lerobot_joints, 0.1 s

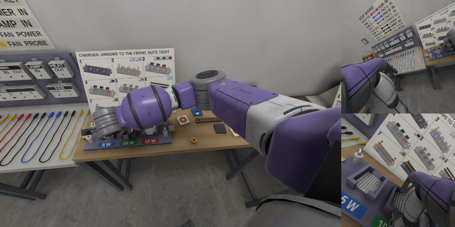R joints 93 23 -93 99 33 -94 104, 516 -52 27, -2 -5 -100, 91 -42 0, 29, tips 16 17 108, 16 76 108, 6 45 63, -10 43 56. L joints 125 116 -46 138 112 -95 27, 240 360 377, 0 0 -100, -100 0 0, 96, tips 15 12 123, 21 -106 124, 4 -106 125, -13 -107 122. Torso joints 441. Base. Head -32 49. Camera 148 -41 502, 56 -35 -75, -53 -85 0
{"right_j1.pos": 93.0, "right_j2.pos": 22.5, "right_j3.pos": -93.3, "right_j4.pos": 99.4, "right_j5.pos": 33.0, "right_j6.pos": -94.4, "right_j7.pos": 104.1, "right_grip.pos": 30, "right_thumb_x.pos": 16.4, "right_thumb_y.pos": 16.9, "right_thumb_z.pos": 107.7, "right_index_x.pos": 16.4, "right_index_y.pos": 75.9, "right_index_z.pos": 107.6, "right_middle_x.pos": 6.1, "right_middle_y.pos": 45.0, "right_middle_z.pos": 63.1, "right_ring_x.pos": -10.1, "right_ring_y.pos": 42.7, "right_ring_z.pos": 55.8, "left_j1.pos": 125.1, "left_j2.pos": 115.8, "left_j3.pos": -45.7, "left_j4.pos": 137.8, "left_j5.pos": 112.3, "left_j6.pos": -94.5, "left_j7.pos": 27.3, "left_grip.pos": 100, "left_thumb_x.pos": 15.1, "left_thumb_y.pos": 12.0, "left_thumb_z.pos": 123.1, "left_index_x.pos": 21.1, "left_index_y.pos": -105.7, "left_index_z.pos": 124.2, "left_middle_x.pos": 4.0, "left_middle_y.pos": -106.2, "left_middle_z.pos": 125.3, "left_ring_x.pos": -12.5, "left_ring_y.pos": -106.9, "left_ring_z.pos": 121.5, "t1.pos": 441.2, "forward.pos": 0.0, "left.pos": 0.0, "turn_left.pos": 0.0, "pan.pos": -31.8, "tilt.pos": 48.7}

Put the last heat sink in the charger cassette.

{"right_j1.pos": 93.0, "right_j2.pos": 22.5, "right_j3.pos": -93.2, "right_j4.pos": 99.5, "right_j5.pos": 33.0, "right_j6.pos": -94.8, "right_j7.pos": 104.5, "right_grip.pos": 14, "right_thumb_x.pos": 16.8, "right_thumb_y.pos": 29.0, "right_thumb_z.pos": 104.5, "right_index_x.pos": 18.1, "right_index_y.pos": 63.2, "right_index_z.pos": 103.9, "right_middle_x.pos": 6.1, "right_middle_y.pos": 45.0, "right_middle_z.pos": 63.1, "right_ring_x.pos": -10.1, "right_ring_y.pos": 42.8, "right_ring_z.pos": 55.7, "left_j1.pos": 125.1, "left_j2.pos": 115.8, "left_j3.pos": -45.7, "left_j4.pos": 137.9, "left_j5.pos": 112.3, "left_j6.pos": -94.5, "left_j7.pos": 27.4, "left_grip.pos": 100, "left_thumb_x.pos": 15.1, "left_thumb_y.pos": 12.0, "left_thumb_z.pos": 123.1, "left_index_x.pos": 21.1, "left_index_y.pos": -105.7, "left_index_z.pos": 124.2, "left_middle_x.pos": 4.0, "left_middle_y.pos": -106.2, "left_middle_z.pos": 125.3, "left_ring_x.pos": -12.5, "left_ring_y.pos": -106.9, "left_ring_z.pos": 121.5, "t1.pos": 441.2, "forward.pos": 0.0, "left.pos": 0.0, "turn_left.pos": 0.0, "pan.pos": -31.6, "tilt.pos": 48.6}
